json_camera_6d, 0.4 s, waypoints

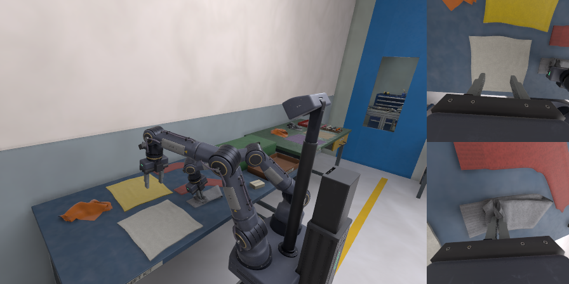R -70 297 1231, 19 82 55, 68 -51 52, 4. L -259 178 984, -11 91 39, 71 -20 68, 56. Base. Camera 1523, 6 -94 -33
{"right": {"position": [-0.070, 0.297, 1.231], "rotation": [-0.705, -0.277, 0.653, 0.685, -0.506, 0.524], "gripper": 0.004}, "left": {"position": [-0.259, 0.178, 0.984], "rotation": [-0.696, -0.354, 0.625, 0.709, -0.200, 0.676], "gripper": 0.056}, "base": [0.000, 0.000, 0.000]}

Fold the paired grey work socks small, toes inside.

{"right": {"position": [-0.072, 0.297, 1.228], "rotation": [-0.704, -0.276, 0.654, 0.685, -0.507, 0.523], "gripper": 0.025}, "left": {"position": [-0.260, 0.179, 0.984], "rotation": [-0.696, -0.354, 0.625, 0.709, -0.199, 0.676], "gripper": 0.056}, "base": [0.000, 0.000, 0.000]}
